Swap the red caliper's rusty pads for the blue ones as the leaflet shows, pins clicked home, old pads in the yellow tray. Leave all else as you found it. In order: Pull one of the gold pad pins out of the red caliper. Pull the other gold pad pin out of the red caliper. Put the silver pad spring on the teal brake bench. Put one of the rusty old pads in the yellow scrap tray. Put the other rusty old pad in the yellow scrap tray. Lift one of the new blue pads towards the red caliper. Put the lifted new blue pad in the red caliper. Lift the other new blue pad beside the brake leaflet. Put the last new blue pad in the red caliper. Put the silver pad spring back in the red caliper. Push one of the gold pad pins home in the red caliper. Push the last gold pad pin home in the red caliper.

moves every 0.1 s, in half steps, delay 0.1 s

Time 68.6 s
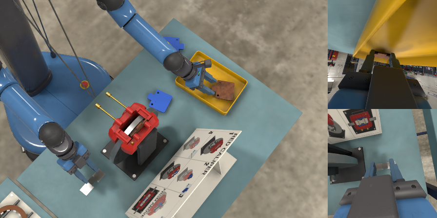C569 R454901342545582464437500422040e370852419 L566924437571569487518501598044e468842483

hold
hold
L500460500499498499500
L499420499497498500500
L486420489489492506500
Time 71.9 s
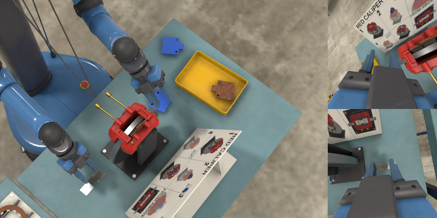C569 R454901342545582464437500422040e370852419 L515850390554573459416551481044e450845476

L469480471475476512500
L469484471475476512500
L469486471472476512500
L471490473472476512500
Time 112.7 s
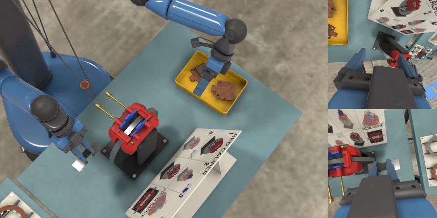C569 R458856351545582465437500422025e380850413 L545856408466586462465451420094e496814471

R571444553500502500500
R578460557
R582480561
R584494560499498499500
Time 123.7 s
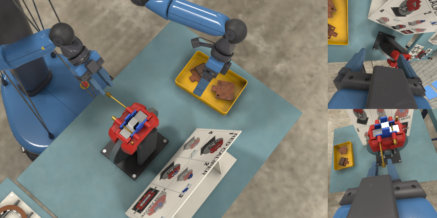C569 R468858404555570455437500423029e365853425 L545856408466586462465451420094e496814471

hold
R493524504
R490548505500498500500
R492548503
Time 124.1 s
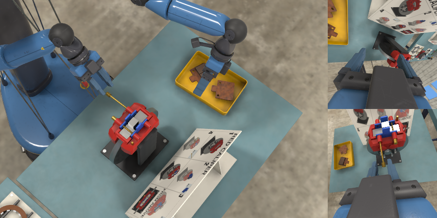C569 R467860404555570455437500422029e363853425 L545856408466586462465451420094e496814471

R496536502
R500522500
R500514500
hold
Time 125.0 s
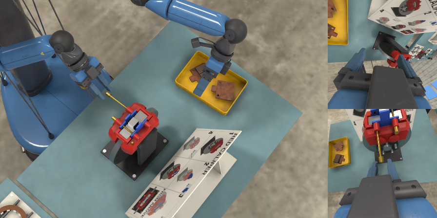C569 R466869404555570455438500422029e358853425 L545856408466586462465451420094e496814471

hold
hold
hold
hold
R499490501507500507500
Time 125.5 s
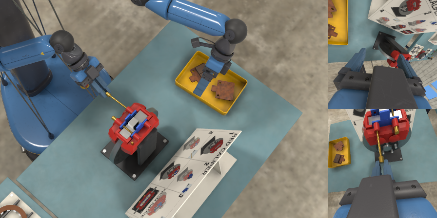C569 R466869404555570455437500422011e358853425 L545856408466586462465451420094e496814471

R501482501512502514500
R510486495509502511500
R517494488
R523498481
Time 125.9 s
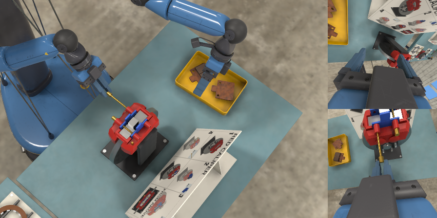C569 R468867403550577459437500423011e365853425 L545856408466586462465451420094e496814471

R528500477
R529500475
R530498474
R536498471
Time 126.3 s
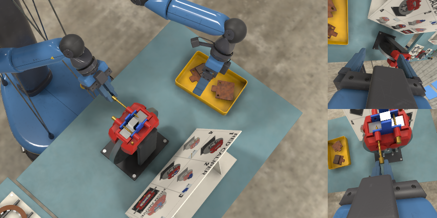C569 R473867400549577460437500422012e370853425 L545856409467586462465451420094e496814471

R537500469
R537500469
R536500471
R535500472
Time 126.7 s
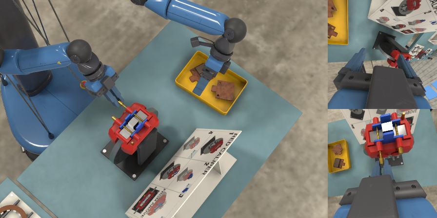C569 R479867394549577460437500423011e377852424 L545856409467586462465451420094e496814471

R533500474
R523498481
hold
hold
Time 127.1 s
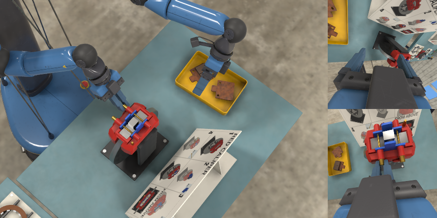C569 R482867392549577460437500423012e380851423 L545856409467586462465451420094e496814471

hold
R504498496
R497498503
hold
R497498503
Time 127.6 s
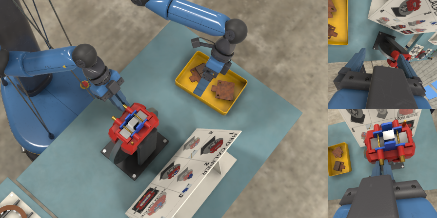C569 R482867392550577460437500423011e379851423 L546856408466586462465451420094e496814471

hold
hold
R497498503500500500518
hold
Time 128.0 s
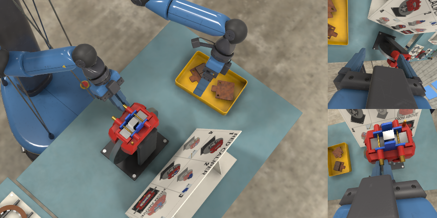C569 R482867392550577459437500423011e379851423 L546856408466586462465451420094e496814471

hold
hold
hold
hold
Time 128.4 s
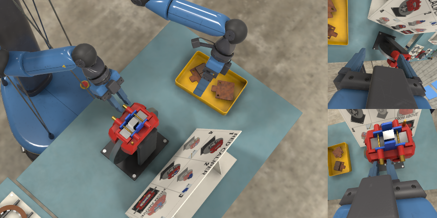C569 R482867392550577460437500423030e379851423 L545856408466586462465451420094e496814471

R497494500
R497458500
R491420497500500500540
R470410494500500500540
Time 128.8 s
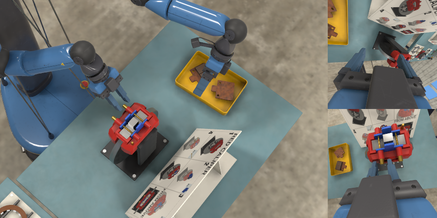C569 R481858392550577460437500423043e382851423 L545856408466586462465451420094e496814471

R449420490500500500540
R442432489500500500536
R444442489
R462460491
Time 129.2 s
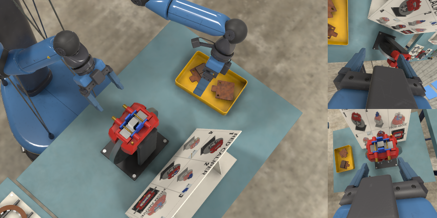C569 R471843390550577460437501422093e382851423 L545856408466586462465451420094e496814471

R480478495 L500500500
R493492499
hold
hold
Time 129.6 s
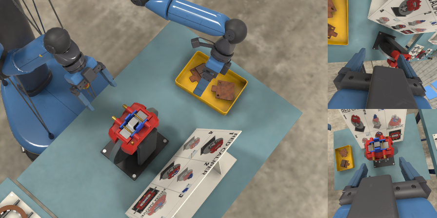C569 R467839389550577460437500422094e382851422 L545856408466586462465451420094e496814471

hold
hold
hold
hold
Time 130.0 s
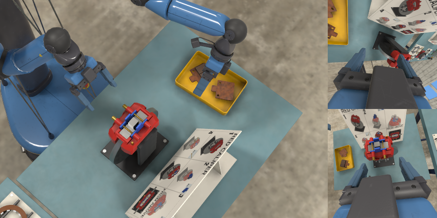C569 R467839389550577460437500423094e382851422 L545856408466586462465451420094e496814471

hold
hold
hold
hold
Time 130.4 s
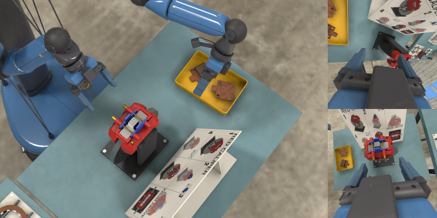C569 R467839389550577460437500422094e382851422 L545856408466586462465451420094e496814471

done
